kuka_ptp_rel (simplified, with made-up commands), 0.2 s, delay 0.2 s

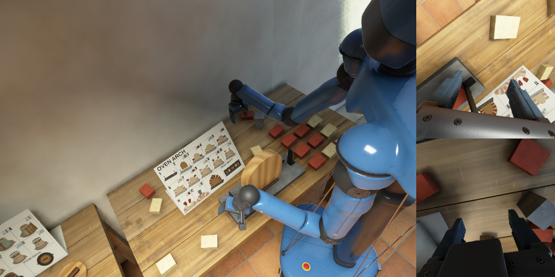R joints 17 28 83 0 -111 20, 571 -368 143, 0 -1 -100, -61 -79 1, 78. L joints 0 -6 126 0 -96 -80, 467 215 150, 42 0 -91, 89 17 42, 78. Torso joints 723. Base. Camera 237 648 1194, 33 -58 -74, -93 -32 -16

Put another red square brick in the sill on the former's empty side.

R: PTP_REL {A1 4.63, A2 1.37, A3 -4.03, A4 -0.87, A5 3.67, A6 -18.28}
L: PTP_REL {A1 -0.15, A2 0.10, A3 -0.12, A4 -0.10, A5 -0.02, A6 0.11}
